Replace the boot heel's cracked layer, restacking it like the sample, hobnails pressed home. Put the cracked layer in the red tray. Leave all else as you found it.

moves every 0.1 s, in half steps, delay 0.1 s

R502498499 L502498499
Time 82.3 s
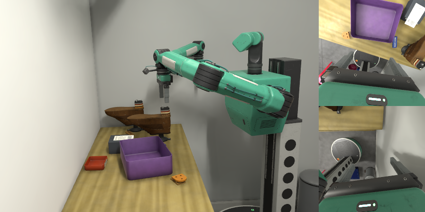C514 R568585777500600500481500598110e516548705 L506588629500600499481501598110e549547549

B500501496
B500504487
B499509474
B499513462
B499517451
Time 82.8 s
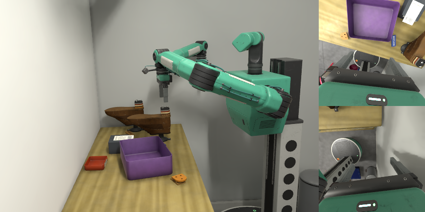C514 R575585778500600499486501599110e518548708 L505588634500600499486501599110e545547551

B499520441
B499523433
B499524427
B499526424
B499526424
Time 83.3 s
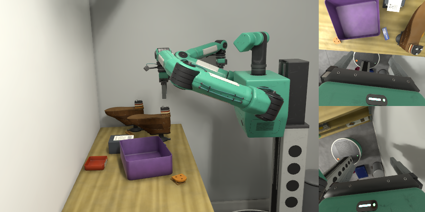C514 R610585778500600500510500600110e536548722 L507588655500600499510501599110e527547563

B499525425
B499523429
B499522435
B499519443
B499516451
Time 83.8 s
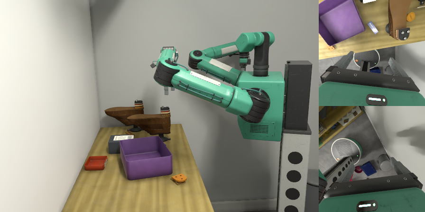C514 R646585768499600500536501593110e561548734 L515588676500600499536501593110e510547583

B499512463
B499508475
B499504488
hold
hold
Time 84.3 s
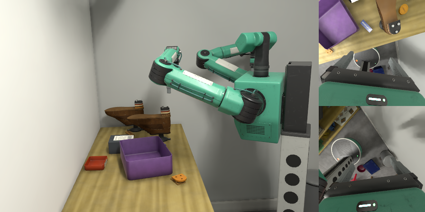C514 R660585762499600500545500589110e574548737 L520588684500600499545501589110e504547594

L494506506500496500460
L486516519500490500460
L474530536500482500460
L462540549500476500460
L457546558502474501460
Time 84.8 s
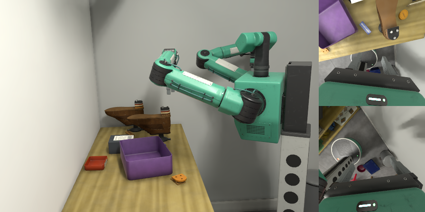C514 R659585762499600500545500589110e574548737 L515593690500600499536501593052e504549598

L454548561502472501475
L453550563502470501500
L451550564501470502500
L454548561501472502500
L458544554501474502500
